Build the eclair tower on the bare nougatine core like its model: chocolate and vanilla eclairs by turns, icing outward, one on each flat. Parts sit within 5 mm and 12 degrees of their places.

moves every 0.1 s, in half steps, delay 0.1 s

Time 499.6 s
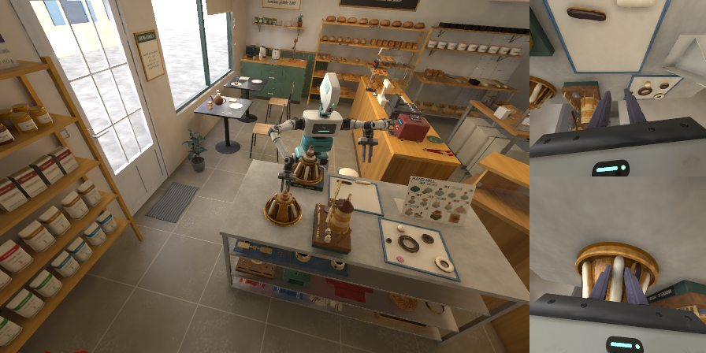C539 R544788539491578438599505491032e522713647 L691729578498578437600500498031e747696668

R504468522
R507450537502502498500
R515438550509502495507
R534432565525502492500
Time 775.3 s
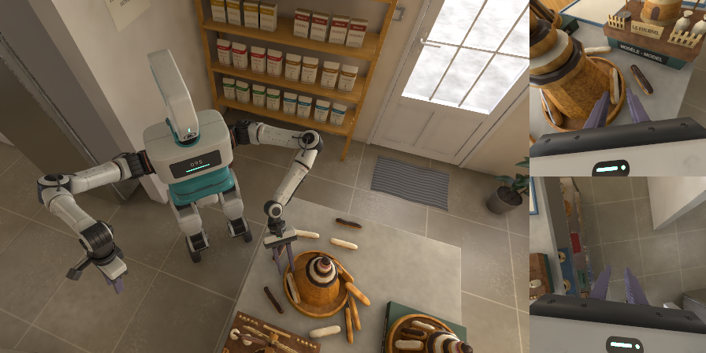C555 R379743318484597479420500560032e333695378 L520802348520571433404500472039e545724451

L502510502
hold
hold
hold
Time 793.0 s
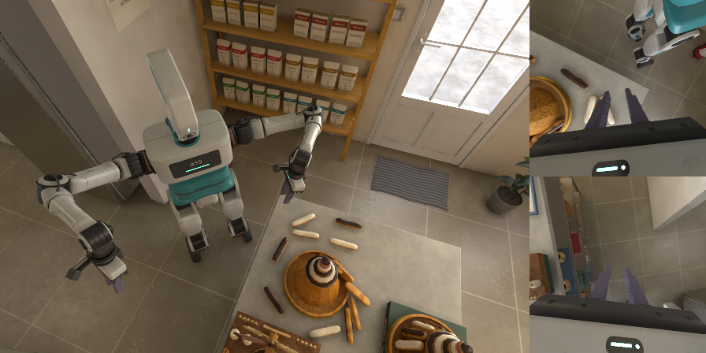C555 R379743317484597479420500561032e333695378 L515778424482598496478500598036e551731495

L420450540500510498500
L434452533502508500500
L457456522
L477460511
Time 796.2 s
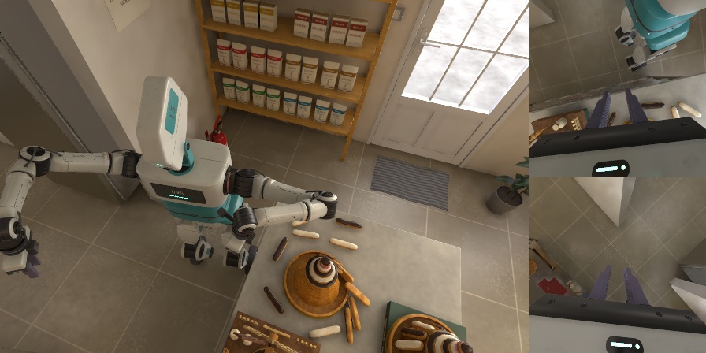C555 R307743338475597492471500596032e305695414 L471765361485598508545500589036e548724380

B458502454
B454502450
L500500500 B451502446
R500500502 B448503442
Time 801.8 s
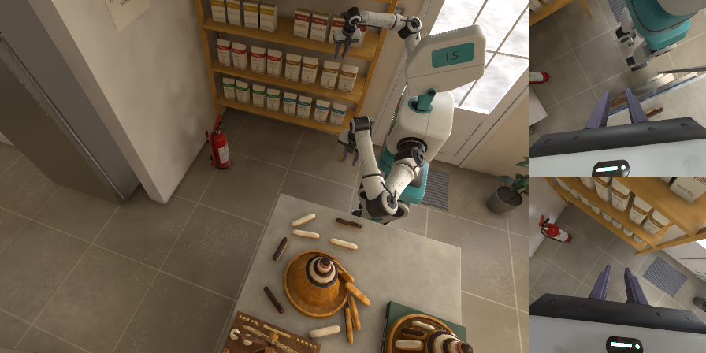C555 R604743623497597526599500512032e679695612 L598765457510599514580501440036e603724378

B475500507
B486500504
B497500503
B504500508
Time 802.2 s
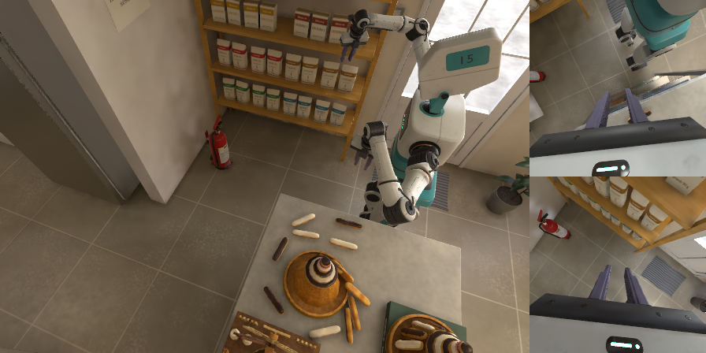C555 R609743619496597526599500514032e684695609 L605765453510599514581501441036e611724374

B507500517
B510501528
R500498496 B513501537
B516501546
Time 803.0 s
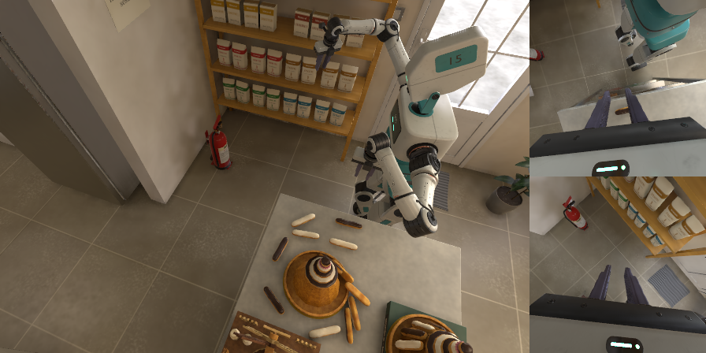C555 R564743597490597524592500539032e639695606 L603765435506599516593500464036e630724361

B526502576
B527502578
L502500498500498500500 B528502579
B528502580
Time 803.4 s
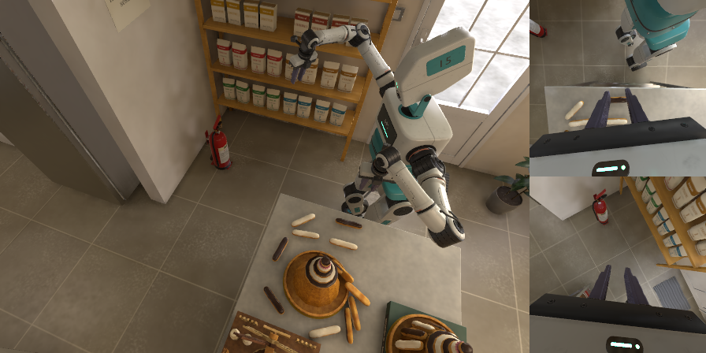C555 R530743567485597521581500559032e601695593 L606765419502598517599500487036e650724353

B528502579
B527502576
B525502572
B523502568
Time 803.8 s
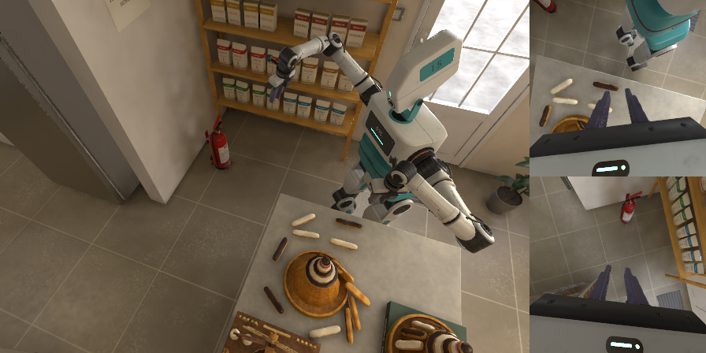C555 R504743530480597517565500576032e567695573 L613765404498598517599500511036e671725351

B522501562
L500500500 B520501555
B517501547
B513501539
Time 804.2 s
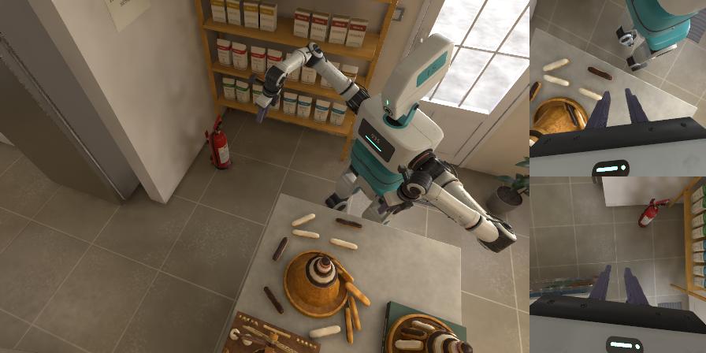C555 R491743500478597513551500586032e546695553 L620765395495598517596500528036e686725352

R502498502 L500500502 B510500529
B507500520
R500500504 B503500510
R500500504 L498500500500502500500
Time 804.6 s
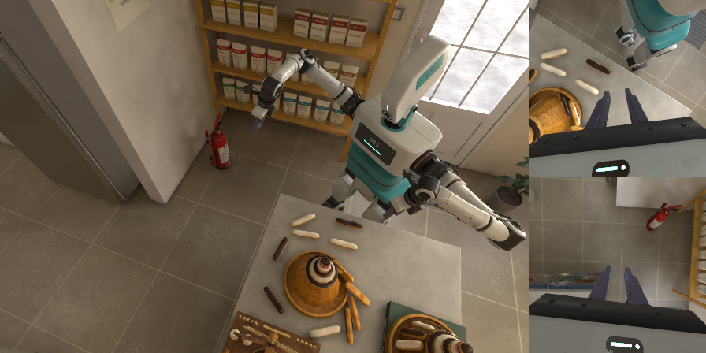C555 R488743488477597512545500589032e539695545 L623765392494598516594500534036e692724353

hold
hold
L500500500
hold
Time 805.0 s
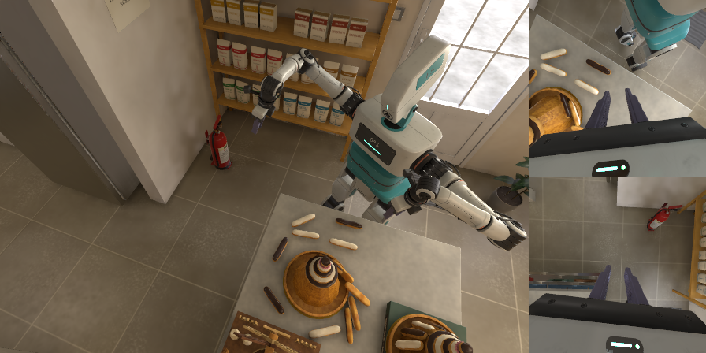C555 R488743489477597512545500589032e539695545 L623765392494598516594500533036e692724353

hold
hold
L498502498
L483510483506498500500
L466520466516494499500
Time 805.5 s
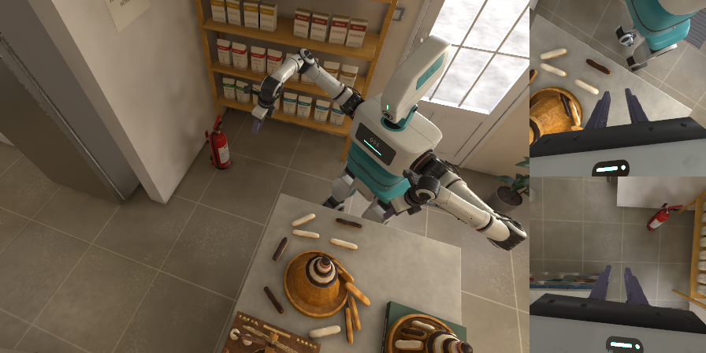C555 R488743489477597511545500589032e539695545 L621766390494598518594500534036e691725353

L449530451524490499500
L437538439530486500500
L432548431534482502500
L430554426536478504500
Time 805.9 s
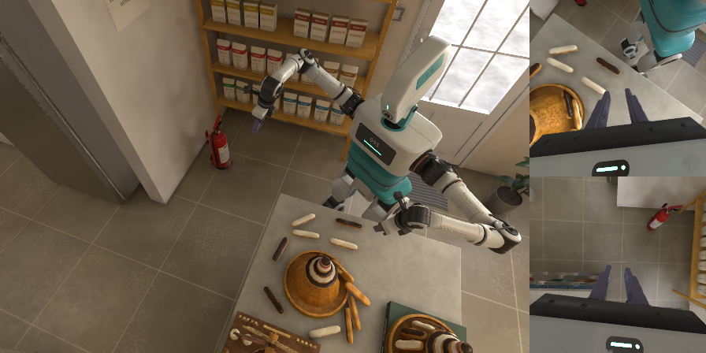C555 R488743489477597511545500589032e539695545 L609774378492592539590491542036e687729351

L430552418532478506500e465510490
L429550412526476509500
L429548410523476511500
L431546411519478511500
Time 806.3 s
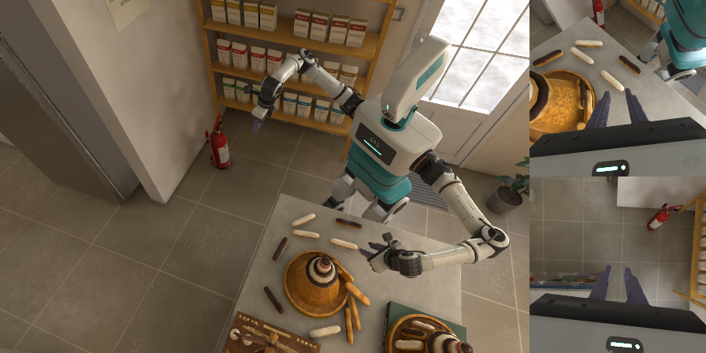C555 R488743489477597511545500589032e539695545 L594785359479580556583484554036e678732348

L434546421514482509500
L441546435512484507500
L452546460508488506500
L465542482504492506500
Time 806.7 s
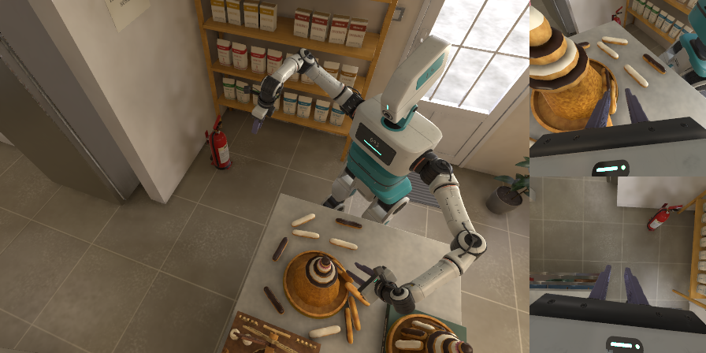C555 R488743489477597512545500589032e539695545 L581795346469573561577481561036e663737347

L480524495
hold
L498498500
hold
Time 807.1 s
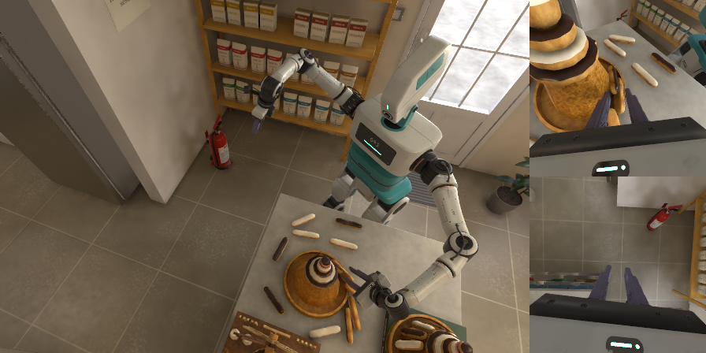C555 R488743489477597511545500589032e539695545 L579798345467572561576483562036e661739347

hold
L494514506
L491528513500502500500
L491530514e492504500
L493522510
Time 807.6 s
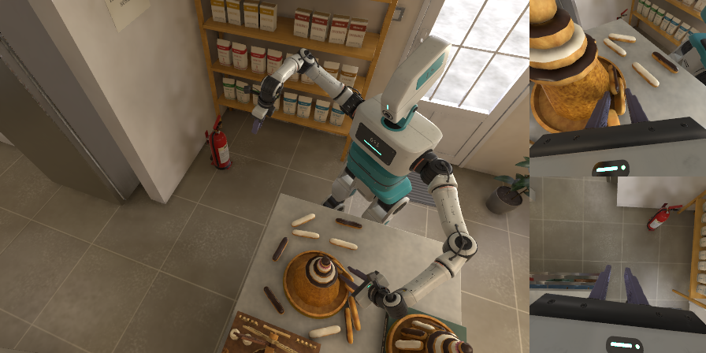C555 R488743489477597512545500589032e539695545 L578802347467572561577483561036e660740348

L494514508
L498510506
L502502506500498500500
L504498506498496500500
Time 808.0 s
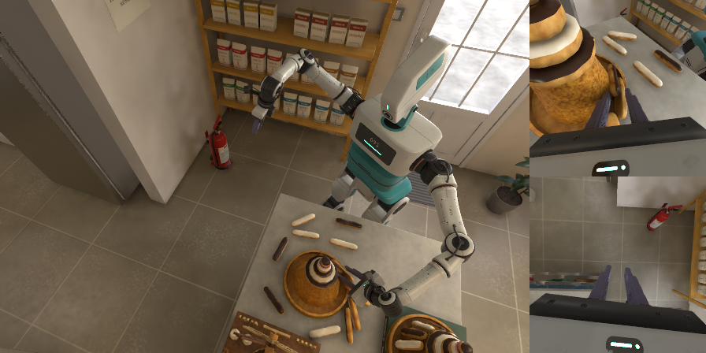C555 R488743489477597512545500589032e539695545 L577805348467572561577482561036e661741348

L506494506498492500500
L506494508500492498500
L501498512500494498500
L491502514500494500500
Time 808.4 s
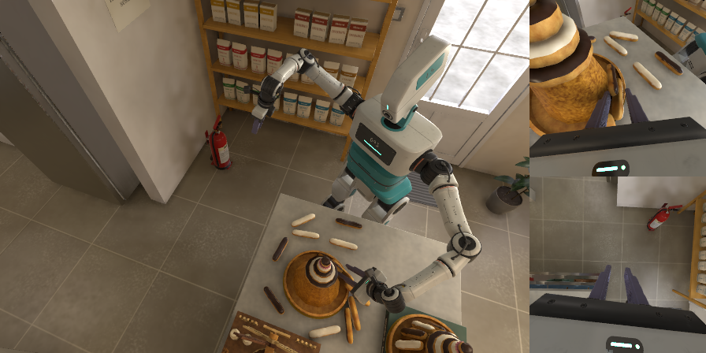C555 R488743489477597512545500589032e539695545 L578804350465573559574483565036e666740347

L487502515500496500500
L487502515500496500500
L489502513
L492502508
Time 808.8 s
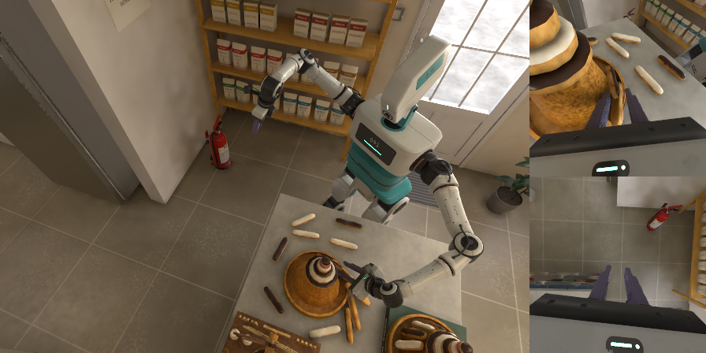C555 R488743489477597512545500589032e539695545 L575805353463573557571483568036e666740347

L496502506
hold
hold
hold
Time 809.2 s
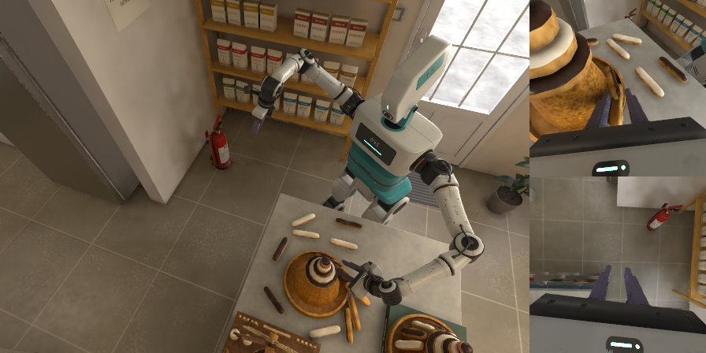C555 R488743489477597512545500589032e539695545 L575805354462573557571483568035e666740347

hold
hold
hold
L500502504
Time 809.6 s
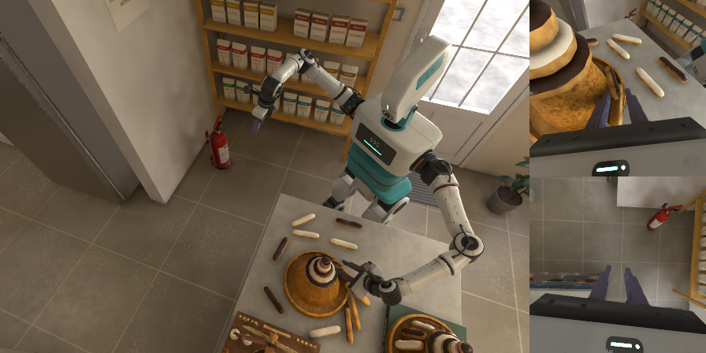C555 R488743489477597512545500589032e539695545 L575805354462573557571483568035e666740347

L500504508
L500506508
L498506504
L500504502
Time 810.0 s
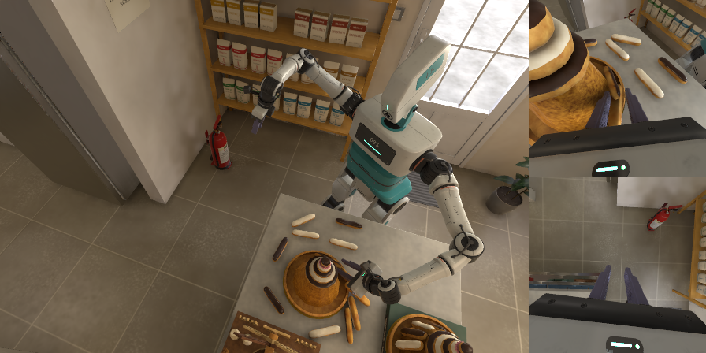C555 R488743489477597512545500589032e539695545 L575805355463573557571483568036e666740347

hold
hold
L500500500500500498496
hold
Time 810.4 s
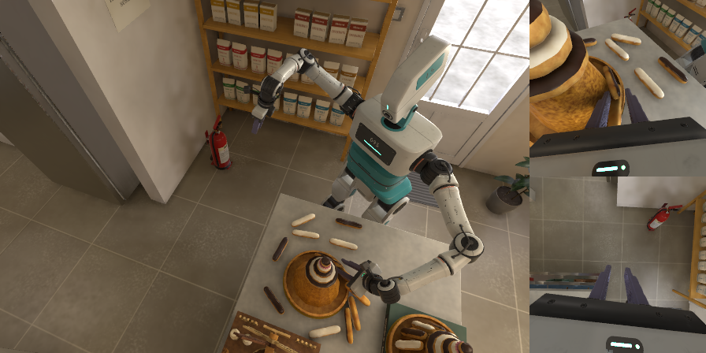C555 R488743489477597512545500589032e539695545 L575806355463573557571483568036e666740347

hold
hold
L500500500500500502496
hold
